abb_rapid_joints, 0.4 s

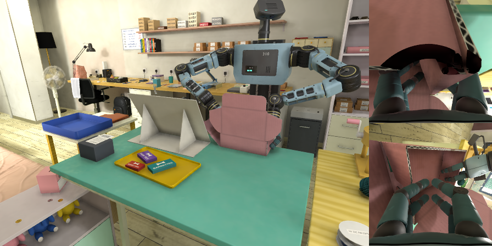R joints 61 55 -93 111 100 -29 -57, 408 -42 82, 9 76 -65, -8 65 75, 3, tips 18 -10 131, 19 10 131, -19 10 131, -19 -11 131. L joints 69 47 -109 122 22 -69 5, 434 139 34, 54 -1 -84, 2 100 -1, 36, tips 19 24 130, 19 -28 130, -19 -21 129, -19 21 129. Torso joints 713. Base. Camera 1484 315 493, -81 -49 -32, -51 86 -3
T_ROB_R: MoveAbsJ [60.9,55.3,-93.2,111.4,100.1,-29.0,-56.9], vmax, fine, tool0;
T_ROB_R: g_MoveTo 3.2;
T_ROB_R: Set_thumb [18.2,-9.7,131.4];
T_ROB_R: Set_index [18.6,9.7,131.4];
T_ROB_R: Set_middle [-18.6,9.8,131.2];
T_ROB_R: Set_ring [-18.6,-10.7,131.4];
T_ROB_L: MoveAbsJ [68.6,47.0,-109.1,122.2,22.4,-69.3,5.2], vmax, fine, tool0;
T_ROB_L: g_MoveTo 35.6;
T_ROB_L: Set_thumb [18.5,23.9,130.0];
T_ROB_L: Set_index [18.6,-27.9,129.9];
T_ROB_L: Set_middle [-18.6,-21.2,129.5];
T_ROB_L: Set_ring [-18.6,21.1,129.5];
Set_torso [713.2];
Set_base [0.0,0.0,0.0];

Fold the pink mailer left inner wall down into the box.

T_ROB_R: MoveAbsJ [59.4,55.3,-93.1,110.9,101.2,-27.9,-58.8], vmax, fine, tool0;
T_ROB_R: g_MoveTo 12.8;
T_ROB_R: Set_thumb [19.3,-19.6,134.2];
T_ROB_R: Set_index [18.6,9.0,131.2];
T_ROB_R: Set_middle [-18.6,9.4,131.1];
T_ROB_R: Set_ring [-18.6,-14.7,133.4];
T_ROB_L: MoveAbsJ [68.2,47.4,-109.3,121.7,21.9,-68.6,5.0], vmax, fine, tool0;
T_ROB_L: g_MoveTo 9.0;
T_ROB_L: Set_thumb [18.5,14.7,128.8];
T_ROB_L: Set_index [18.6,-15.2,128.1];
T_ROB_L: Set_middle [-18.6,-10.0,127.5];
T_ROB_L: Set_ring [-18.6,10.8,127.5];
Set_base [0.1,0.1,0.0];
